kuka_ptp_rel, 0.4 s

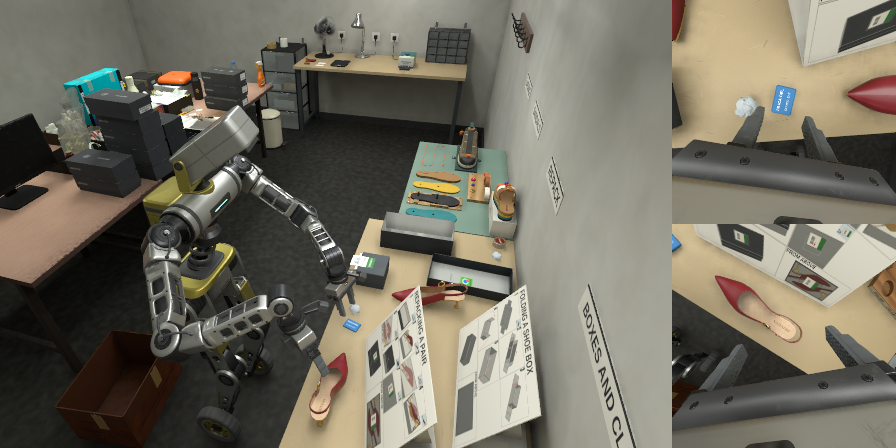R joints 55 51 -40 94 -121 95 -25, 535 -330 231, 34 -1 -94, 74 -61 28, 110. L joints 55 3 -60 69 -142 87 37, 538 -9 89, 25 -6 -97, -26 -97 0, 53. Torso joints 470. Base. Camera 797 -924 1141, -25 77 -59, 95 30 -1

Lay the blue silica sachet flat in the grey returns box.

L: PTP_REL {A1 -1.12, A2 -1.56, A3 -1.32, A4 -6.18, A5 -0.79, A6 -5.60, A7 -2.17}
